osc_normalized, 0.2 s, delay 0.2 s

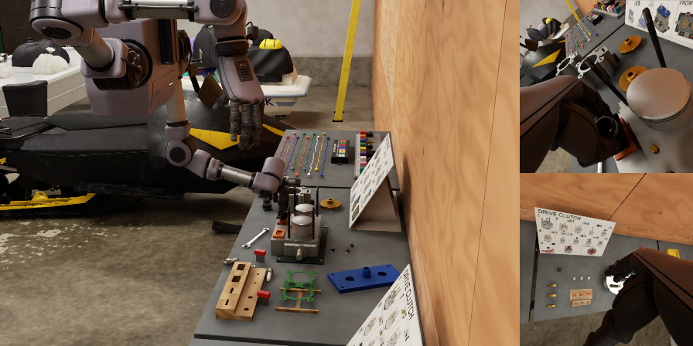R 377 -456 1452, -40 23 -89, 71 -54 -46, 96, tips 15 -12 123, 26 105 124, 5 106 125, -16 106 122, -40 102 103. L 366 381 903, 1 0 -100, -1 -100 0, 26, tips 15 -26 124, 22 -67 125, 5 -68 125, -12 -43 56, -28 -39 51. Base. Camera 614 -1585 1753, -16 93 -33, 99 16 -2

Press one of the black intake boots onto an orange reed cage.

[0.000, 0.000, 0.000, 0.000, 0.000, 0.000, -1.00, 0.000, 0.000, 0.000, 0.000, 0.000, 0.000, 0.000, 0.000, 0.000, 0.000, 0.000, 0.000, 0.000, 0.000, 0.000, -0.001, 0.000, -0.012, 0.025, 0.042, 0.018, 0.77, 0.000, 0.000, 0.000, 0.000, 0.000, 0.000, 0.000, 0.000, 0.000, 0.000, 0.000, 0.000, 0.000, 0.000, 0.000, 0.000, 0.000, 0.000]
